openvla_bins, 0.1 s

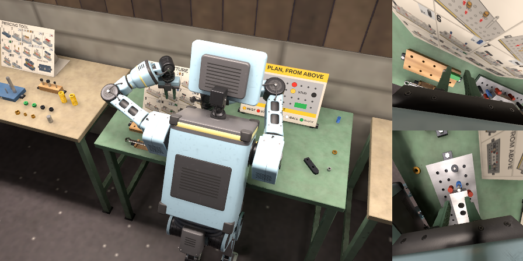R 60 -31 1855, 3 68 73, 33 -70 63, 34. L -136 -183 1958, 4 68 73, 99 5 -10, 30. Base. Camera 1468, -4 -68 -73

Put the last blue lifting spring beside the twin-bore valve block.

146 125 123 128 128 128 79 128 128 128 128 128 128 69 128 128 128
